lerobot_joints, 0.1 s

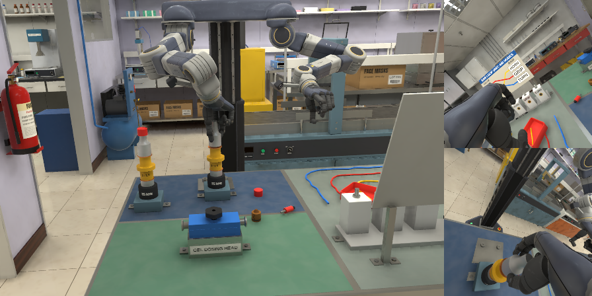R joints 13 78 -74 33 99 -112 -125, 536 -133 200, 0 0 -100, -86 51 0, 34, tips 15 22 125, 24 71 125, 6 71 125, -10 40 66, -21 39 59. L joints 72 68 -118 122 -15 -57 88, 500 209 213, 52 0 -85, -85 0 -52, 34, tips 16 -13 109, 15 -81 110, 6 -44 74, -9 -40 66, -21 -39 59. Torso joints 707. Base. Camera 1572 -254 488, -94 13 -30, 14 99 -3
{"right_j1.pos": 12.9, "right_j2.pos": 77.8, "right_j3.pos": -73.6, "right_j4.pos": 33.4, "right_j5.pos": 99.2, "right_j6.pos": -111.8, "right_j7.pos": -125.2, "right_grip.pos": 36, "right_thumb_x.pos": 15.5, "right_thumb_y.pos": 21.8, "right_thumb_z.pos": 124.7, "right_index_x.pos": 23.7, "right_index_y.pos": 71.3, "right_index_z.pos": 125.2, "right_middle_x.pos": 6.3, "right_middle_y.pos": 70.6, "right_middle_z.pos": 125.3, "right_ring_x.pos": -9.7, "right_ring_y.pos": 40.4, "right_ring_z.pos": 65.8, "right_little_x.pos": -21.0, "right_little_y.pos": 38.5, "right_little_z.pos": 58.9, "left_j1.pos": 72.1, "left_j2.pos": 67.9, "left_j3.pos": -118.2, "left_j4.pos": 121.7, "left_j5.pos": -14.8, "left_j6.pos": -57.2, "left_j7.pos": 88.0, "left_grip.pos": 36, "left_thumb_x.pos": 15.5, "left_thumb_y.pos": -12.8, "left_thumb_z.pos": 109.0, "left_index_x.pos": 15.2, "left_index_y.pos": -80.5, "left_index_z.pos": 110.3, "left_middle_x.pos": 6.4, "left_middle_y.pos": -43.9, "left_middle_z.pos": 74.2, "left_ring_x.pos": -9.5, "left_ring_y.pos": -40.5, "left_ring_z.pos": 65.8, "left_little_x.pos": -21.3, "left_little_y.pos": -38.9, "left_little_z.pos": 59.3, "t1.pos": 707.2, "forward.pos": 0.0, "left.pos": 0.0, "turn_left.pos": 0.0}

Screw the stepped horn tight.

{"right_j1.pos": 12.1, "right_j2.pos": 78.0, "right_j3.pos": -73.7, "right_j4.pos": 32.3, "right_j5.pos": 98.7, "right_j6.pos": -112.6, "right_j7.pos": -127.2, "right_grip.pos": 18, "right_thumb_x.pos": 16.0, "right_thumb_y.pos": 33.6, "right_thumb_z.pos": 121.7, "right_index_x.pos": 23.2, "right_index_y.pos": 66.6, "right_index_z.pos": 124.2, "right_middle_x.pos": 6.3, "right_middle_y.pos": 66.2, "right_middle_z.pos": 123.8, "right_ring_x.pos": -9.8, "right_ring_y.pos": 40.4, "right_ring_z.pos": 65.6, "right_little_x.pos": -20.7, "right_little_y.pos": 38.6, "right_little_z.pos": 59.0, "left_j1.pos": 72.1, "left_j2.pos": 67.9, "left_j3.pos": -118.2, "left_j4.pos": 121.7, "left_j5.pos": -14.8, "left_j6.pos": -57.2, "left_j7.pos": 88.0, "left_grip.pos": 36, "left_thumb_x.pos": 15.5, "left_thumb_y.pos": -12.7, "left_thumb_z.pos": 109.1, "left_index_x.pos": 15.0, "left_index_y.pos": -80.9, "left_index_z.pos": 110.7, "left_middle_x.pos": 6.4, "left_middle_y.pos": -43.9, "left_middle_z.pos": 74.3, "left_ring_x.pos": -9.5, "left_ring_y.pos": -39.8, "left_ring_z.pos": 65.5, "left_little_x.pos": -21.0, "left_little_y.pos": -39.0, "left_little_z.pos": 58.8, "t1.pos": 707.1, "forward.pos": 0.1, "left.pos": 0.2, "turn_left.pos": 0.0}
